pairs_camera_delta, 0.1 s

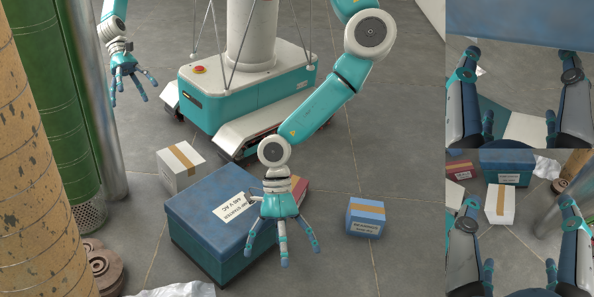R -261 -161 1169, 35 92 -17, -89 38 24, 126, tips 0 -73 123, 72 0 123, 0 72 123, -72 0 123. L 126 217 850, 8 99 6, 7 -6 100, 126, tips 0 73 123, 73 0 123, 0 -73 123, -73 0 123. Camera 840, 0 -79 -61

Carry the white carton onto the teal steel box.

R: position x=+5 y=+18 z=+28 rotation rx=+0.9 ry=-0.6 rz=+3.1 | L: position x=+0 y=+0 z=+0 thumb thumb_x=+0 thumb_y=+0 thumb_z=+0 index index_x=+0 index_y=+0 index_z=+0 middle middle_x=+0 middle_y=+0 middle_z=+0 ring ring_x=+0 ring_y=+0 ring_z=+0
